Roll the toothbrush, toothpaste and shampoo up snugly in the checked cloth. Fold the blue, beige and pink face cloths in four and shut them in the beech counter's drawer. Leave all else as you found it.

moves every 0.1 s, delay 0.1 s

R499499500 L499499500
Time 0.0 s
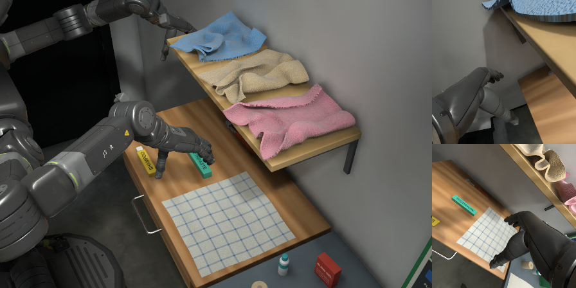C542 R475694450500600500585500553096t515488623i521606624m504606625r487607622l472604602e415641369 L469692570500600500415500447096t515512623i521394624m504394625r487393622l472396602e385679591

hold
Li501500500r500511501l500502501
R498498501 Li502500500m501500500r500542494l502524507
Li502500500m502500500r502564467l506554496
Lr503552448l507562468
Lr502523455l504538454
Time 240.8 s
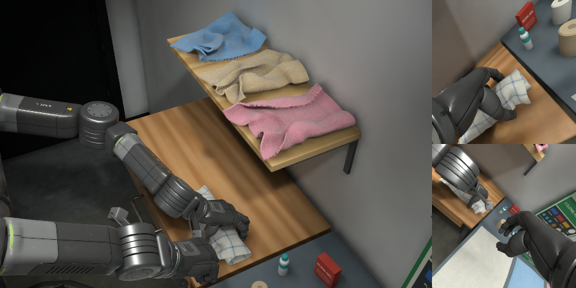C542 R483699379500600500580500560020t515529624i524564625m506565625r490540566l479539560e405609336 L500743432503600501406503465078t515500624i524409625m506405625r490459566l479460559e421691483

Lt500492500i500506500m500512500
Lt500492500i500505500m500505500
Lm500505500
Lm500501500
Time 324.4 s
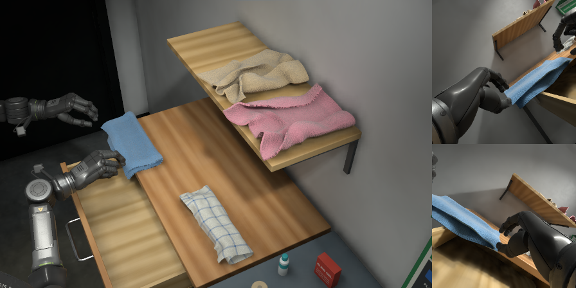C542 R425738492564562545550421536022t515528624i523565625m506566626r490540566l479539559e400742385 L397737543578562505438579496020t515470624i524436625m506436625r490460566l479461560e267722535

hold
R500498497 L499499501500501500500t500507500i500493500m500493500
R499496494500500501500 L498499503500503500500t500513500i500488500m500488500
R499494490500500502500 L497499506500505500500
R498493486499499502500e505497490 L495499508500508501500
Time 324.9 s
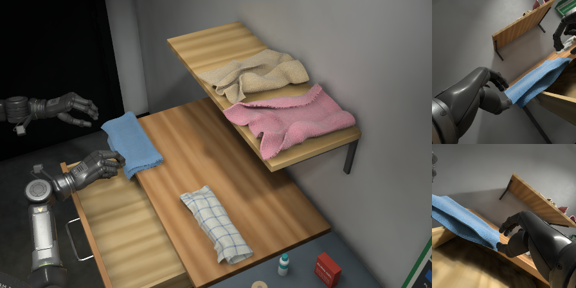C542 R424738491564562545550421536022t515528624i523565625m506566626r490540566l479539559e400742384 L397737544579562503438579498031t515476624i524430625m506430625r490460566l479461560e267721535

R498492482498499502500e507496486 L494499510500510501500e501486510
R499490479498499503500e506496484 L494498512501512501500e504486511
R501489479499499503500e506496484 L495499512501513502500e507487512
R503489480499499502500e507495484 L496499511500513502500e509487513
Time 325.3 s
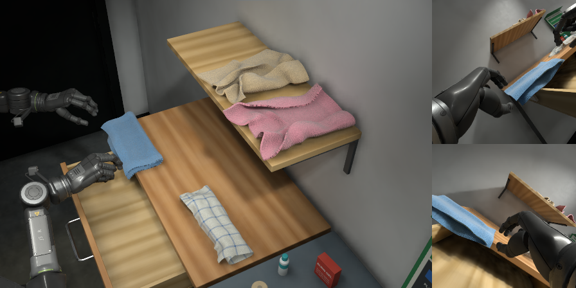C542 R424735484561565545553424538022t515528624i523565625m506566626r490540566l479539559e403741378 L394737548578563492438578507045t515483624i524424625m506424625r490460566l479461560e268716539

R507489481499500501500e507494485 L498500510500513502500
R509489482499501501500e507493486 L500499510501513502500
R509490483499500501500 L502500511501513502500
R509490483499500501500 L504500511501512502500
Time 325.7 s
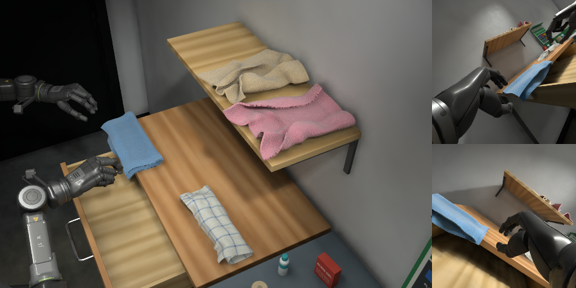C542 R426730476559567544554426540022t515528624i523565625m506566626r490540566l479539559e406738371 L393737552573565478438576519045t515483624i524424625m506424625r490460566l479461560e273711545

R510490482 L505500511501512502500
R510489481500500501500 L506500510501513502500
R510489481500500502500 L508501510501513502500
R511489482e508487483 L509501509501513502500
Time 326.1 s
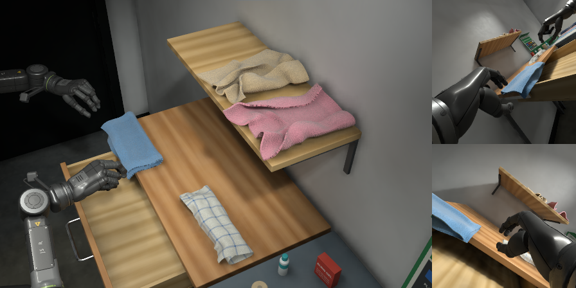C542 R430726469558568544555427540022t515528624i523565625m506566626r490540566l479539559e408735364 L395738557566567466441574532045t515483624i524424625m506424625r490460566l479461560e284712549

R511490482499500501500 L510501506502513503500
R511489481 L510500505502513502500
R510490480 L511500503502512502500
R510489480 L513500501502512502500
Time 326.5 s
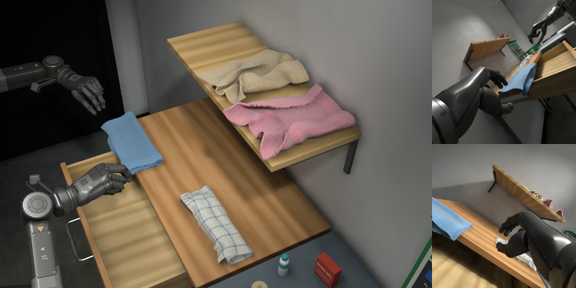C542 R435722461557570543557429541022t515528624i523565625m506566626r490540566l479539559e411730356 L399739560556570455446572544045t515483624i524424625m506424625r490460566l479461560e300713550

R511490480 L515500500502513502500
R511490481500500500500 L516501499502513502500
R510492483e504484482 L515501498502511502500
R508492485 L513500497502508501500
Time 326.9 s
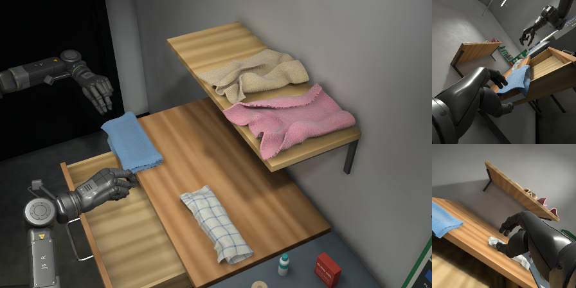C542 R439718453557570543557429541022t515528624i523565625m506566626r490540566l479539559e411724347 L405740560545572447453569555045t515483624i524424625m506424625r490460566l479461560e320711550

R505494489500500501500 L509499497502506501500
R503495493 L505498498501504501500
hold
R500499498 L500499499
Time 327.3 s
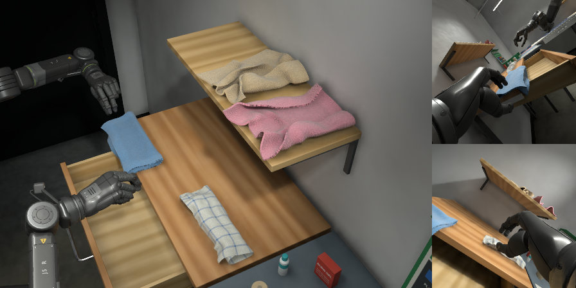C542 R442716449556571543557429541022t515528624i523565625m506566626r490540566l479539559e412720342 L409740560538574445458567561045t515483624i524424625m506424625r490460566l479461560e334706547

L499499499501500500500
hold
hold
L500499499
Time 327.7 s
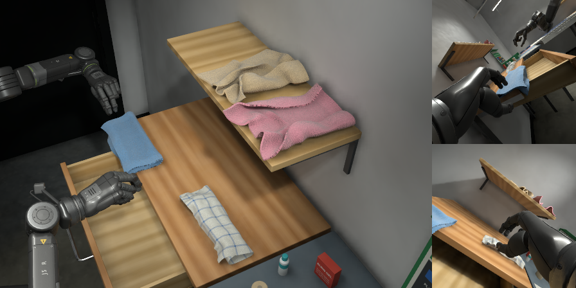C542 R442716448556571543557429541022t515528624i523565625m506566626r490540566l479539559e412719341 L409740559538574445458567561045t515483624i524424625m506424625r490460566l479461560e334706547

L501500498
L501500496
L501500495
L501500495
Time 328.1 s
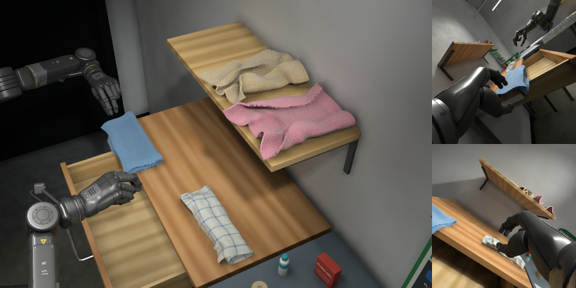C542 R442716448556571542557429541022t515528624i523565625m506566626r490540566l479539559e412719341 L409741559538574445458567562045t515483624i524424625m506424625r490460566l479461560e334706547

L502501495
L502502495
L503501494
L502501494
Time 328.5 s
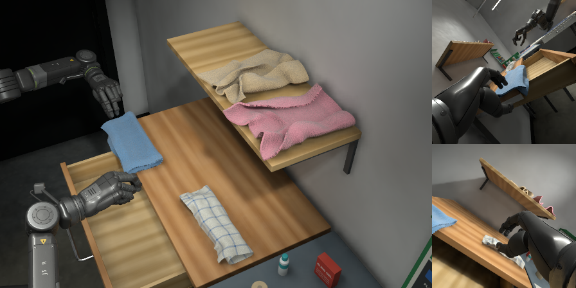C542 R442716448556571543557429541022t515528624i523565625m506566626r490540566l479539559e412719341 L410742557538574445458567561045t515483624i524424625m506424625r490460566l479461560e334708547

L502500494
L502500495
L502500495
L502501494
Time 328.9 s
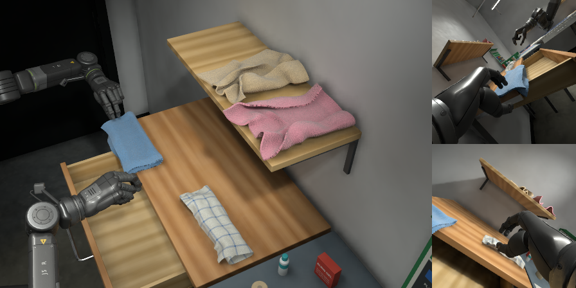C542 R442716448556571543557429541022t515528624i523565625m506566626r490540566l479539559e412719341 L412743555538574445458567562045t515483624i524424625m506424625r490460566l479461560e333709547

L502500494
L503499494
L503499494500500500500
L503500494
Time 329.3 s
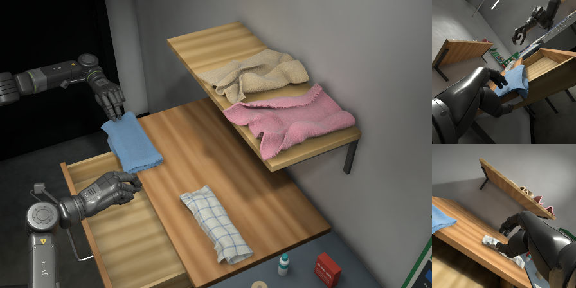C542 R442716448556571543557429541022t515528624i523565625m506566626r490540566l479539559e412719341 L413743553538574445458567561045t515483624i524424625m506424625r490460566l479461560e332710546

L502500494
L502500494
L502500495
L502500495
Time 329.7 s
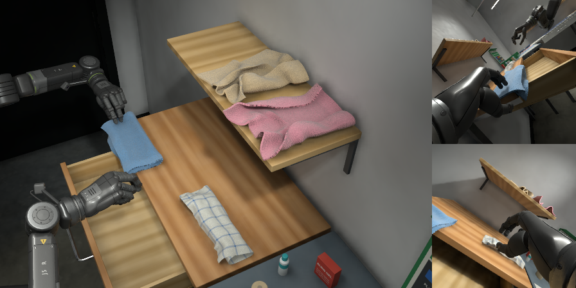C542 R442716448556571543557429541022t515528624i523565625m506566626r490540566l479539559e412719341 L414744551538574445458567561045t515483624i524424625m506424625r490460566l479461560e332711546

L502500495
L501502496
L501504497
L500504498
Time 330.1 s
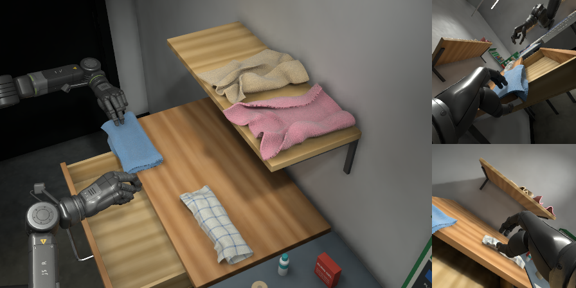C542 R442716448556571543557429541022t515528624i523565625m506566626r490540566l479539559e412719341 L415745549538574445458567561045t515483624i524424625m506424625r490460566l479461560e332712546

L500504499
L499503499
hold
L500498499i499500501
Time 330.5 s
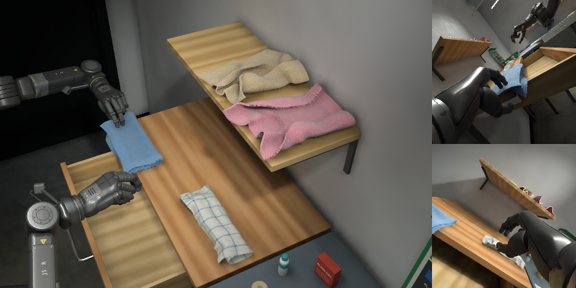C542 R442716448556571543557429541022t515528624i523565625m506566626r490540566l479539559e412719341 L415747549538574445458567561045t515483624i524423625m506423625r490460566l479461560e333712545

L500498499m500500501
hold
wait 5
L499500501i500501499
L500499502m500501499
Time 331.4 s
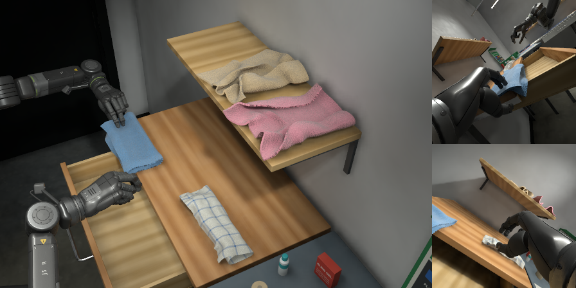C542 R442716448556571543557429541022t515528624i523565625m506566626r490540566l479539559e412719341 L415746549538574445458567561046t515483624i523423626m506423626r490460566l479461560e333712545

L500499503
L500499504i501502500
L499499505
L499499505
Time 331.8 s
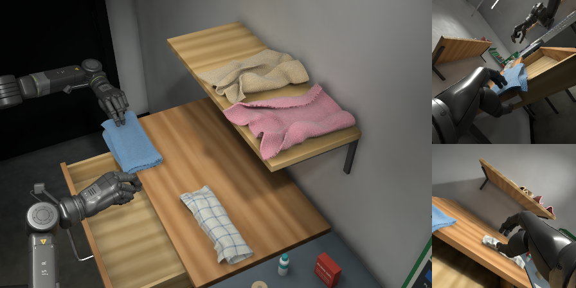C542 R442716448556571543557429541022t515528624i523565625m506566626r490540566l479539559e412719341 L416746551538574445458567561046t515483624i524423625m506423625r490460566l479461560e335711545

L499500505
L500499504
L500499503i499501500m500502500
hold
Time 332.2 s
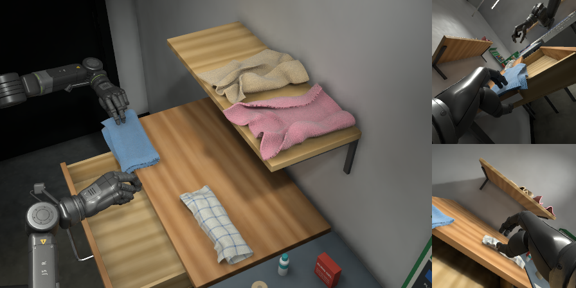C542 R442716448556571543557429541022t515528624i523565625m506566626r490540566l479539559e412719341 L416746553538574445458567561046t515483624i525423625m506423625r490460566l479461560e339709544

L499499500i499502500
hold
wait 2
L500498499t500498500i500503500m500503500
Lt500495500i500505500m500505500
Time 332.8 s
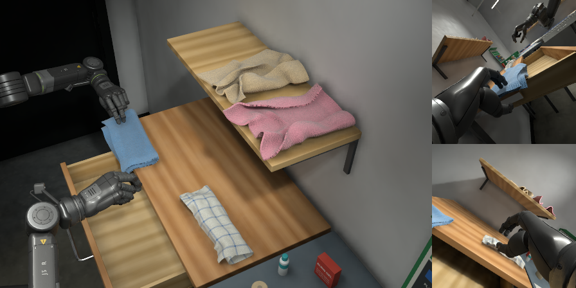C542 R442716448556571543557429541022t515528624i523565625m506566626r490540566l479539559e412719341 L416746553538574445458567561046t515483624i524423625m506423625r490460566l479461560e340708544

L500497499i500505500m500505500
L500497498t500496500i500506500m500505500
L500497498t500497501i500506500m500505500
L501496498t500497501i500506500m500505500
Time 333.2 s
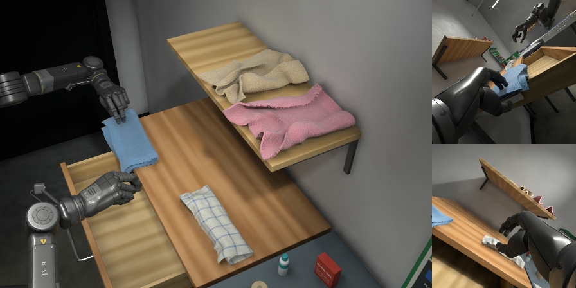C542 R442716448556571543557429541022t515528624i523565625m506566626r490540566l479539559e412719341 L416746553538574445458567561036t515479624i524428626m506427626r490460566l479461560e339708544

L501496498t500496500i500507500m500506500
L500496498t500495500i500507500m500506500
L500496498t500494500i500507500m500506500
L500496498i500508499m500506499
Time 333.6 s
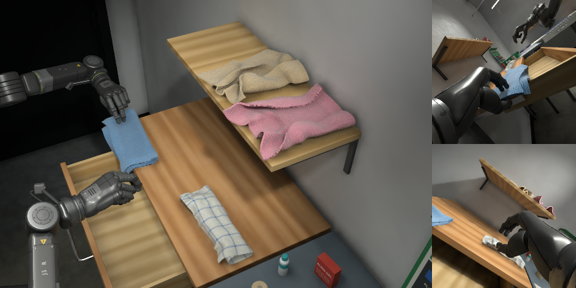C542 R442716448556571543557429541022t515528624i523565625m506566626r490540566l479539559e412719341 L416744553538574445458567561025t515474625i524434626m506433626r490460566l479461560e338708544

L500496497t500495499i499508499m500507499
L500496497t500494499i499508499m500506499
L501496498m500505500
L501496498t500496500i500506500m500505500
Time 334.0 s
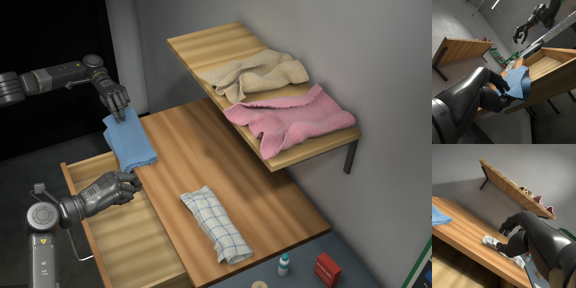C542 R442716448556571543557429541022t515528624i523565625m506566626r490540566l479539559e412719341 L417743552538574445458567561012t515468624i524442626m507440625r490460566l479461560e337709545

L501496497t500496500i500506500m500505500
L500496498t500496500i500507499m500506499
L500496498t500494500i499508499m500506500
Lt500497499i499508498m500506499
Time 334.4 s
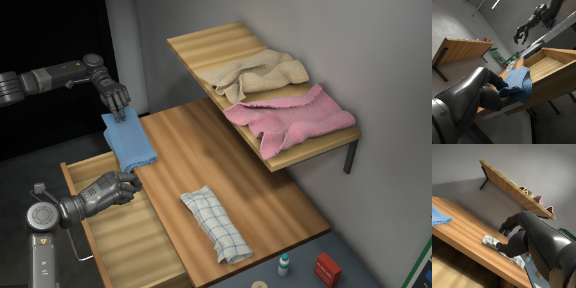C542 R442716448556571543557429541022t515528624i523565625m506566626r490540566l479539559e412719341 L417742551538574445458567561007t515467625i525446626m507445626r490460566l479461560e337709545

Lt500498499i499503499m499507499
Lt500494499i499504499m499503499
Lt501484496i498507498m499505497r500500499l500500499
Lt502476493i497511496m499508495r500500497l501500497
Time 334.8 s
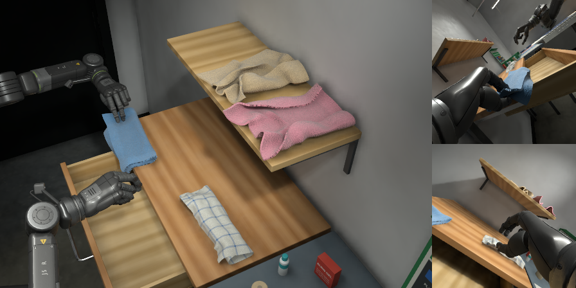C542 R442716448556571543557429541022t515528624i523565625m506566626r490540566l479539559e412719341 L418742551538574445458567561006t515469626i525448626m506448626r490460566l479461560e336709545

Lt503472490i496514494m499512493
Lr500500497l501499497
Lr500500497l501500497
Li494513495r500500497
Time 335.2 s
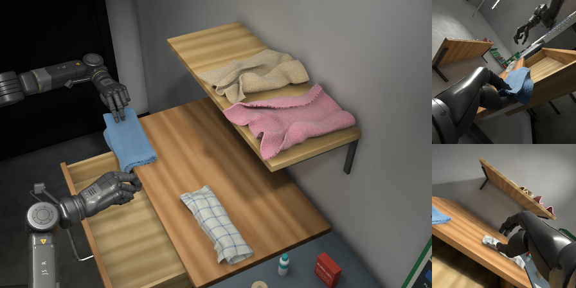C542 R442716448556571543557429541022t515528624i523565625m506566626r490540566l479539559e412719341 L417742551538574445458567561004t516467625i527448626m507448626r490460563l479461556e336709545

Lr500500497l500500498
Lr500500497l500500498
Lt502472490m498512494l500499498
Li494513495r500499498l500499498
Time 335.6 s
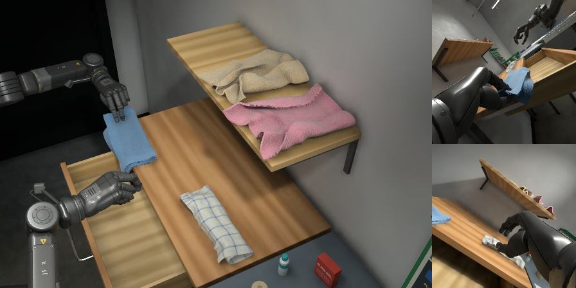C542 R442716448556571543557429541022t515528624i523565625m506566626r490540566l479539559e412719341 L417742551538574445458567561003t515467625i526449626m507449626r490460559l479461553e336709545

L500498499500499500500
Li494514494r500499498l500499499
L500496499500497500500r499499499
L501495499500496500500r499499499l500499499
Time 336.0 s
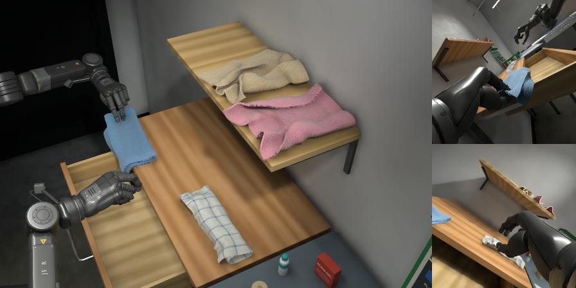C542 R442716448556571543557429541022t515528624i523565625m506566626r490540566l479539559e412719341 L417741551538574445457567561003t514466626i525448626m506449626r491459557l479459552e336709546

L501496499500496500500r499499499
L502495499500495500500r500499499
L502495500500494500500r500498499
L503496500500494500500
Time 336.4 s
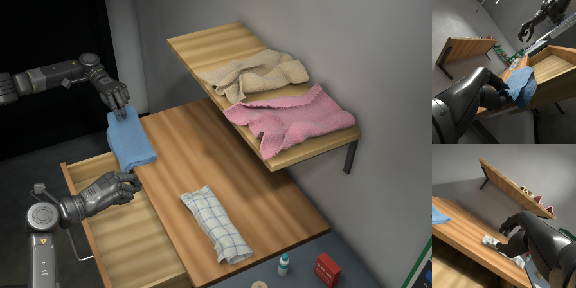C542 R442716448556571543557429541022t515528624i523565625m506566626r490540566l479539559e412719341 L419740551542575448453567558003t514466625i525447626m506449626r490458556l478458551e331711547

L503496500500494500500
L503496499500494500500
L504496499500494499500
L505497500500495499500
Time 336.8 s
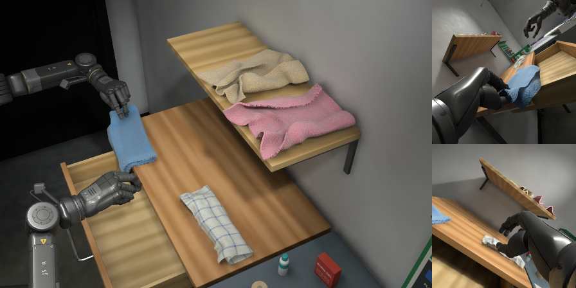C542 R442716448556571543557429541022t515528624i523565625m506566626r490540566l479539559e412719341 L420739552546575452448566553003t514466625i525447626m506449626r490457556l478458551e326712548

L505498500499495500500
L504498499500496500500
L502499499500497500500
L501499500
